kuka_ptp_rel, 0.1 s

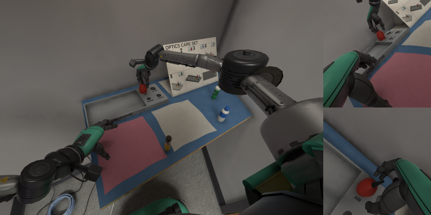R joints 94 30 -98 58 -98 48 -161, 700 -175 94, -4 -1 -100, 97 24 -4, 59, tips 15 10 124, 24 84 126, 6 84 125, -10 41 66, -22 39 60. L joints -65 131 38 138 -9 -46 121, 401 44 76, 25 -33 -91, -84 39 -37, 96, tips 15 12 123, 21 -106 124, 4 -106 125, -13 -107 122, -28 -104 102. Torso joints 259. Base. Head -23 40. Camera 126 -32 494, 63 -29 -71, -38 -92 4

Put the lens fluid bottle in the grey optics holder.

R: PTP_REL {A1 2.13, A2 3.48, A3 -2.39, A4 4.79, A5 -1.65, A6 0.75, A7 4.39}
R: GRIP(60.1)
L: PTP_REL {A1 -0.06, A2 -0.02, A3 -0.01, A4 -0.09, A5 -0.06, A6 0.09, A7 0.03}
